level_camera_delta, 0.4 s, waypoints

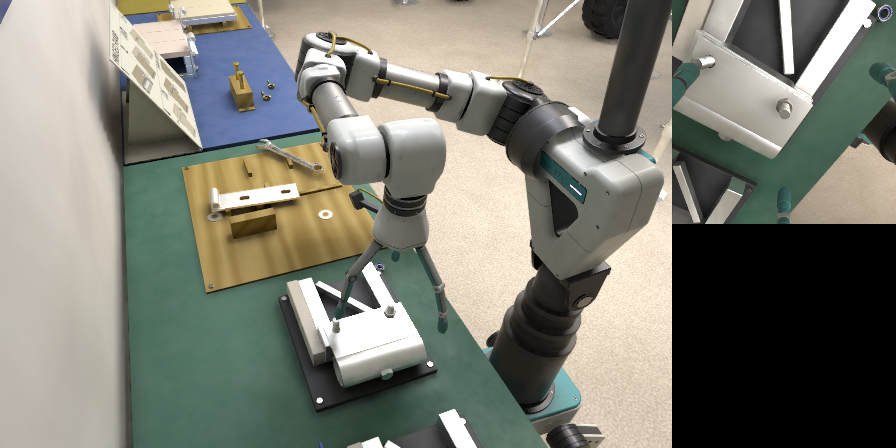R 97 624 517, 0 100 0, 93 0 36, 175, tips 0 -95 200, 83 48 200, -83 48 200. Base. Camera 730, 0 66 75, 100 0 0

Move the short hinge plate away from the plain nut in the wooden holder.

R495486506500501500484t500511500i490494500m511495500 B500500500
